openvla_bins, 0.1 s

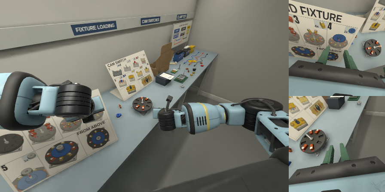R 105 83 648, 6 -7 100, 100 5 -6, 20. L -226 70 448, -29 27 92, 87 -32 37, 44. Base. Head -12 40. Camera 573, 0 -77 -64

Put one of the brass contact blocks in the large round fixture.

128 128 128 128 128 128 46 125 131 126 123 120 117 102 128 128 128 128 128
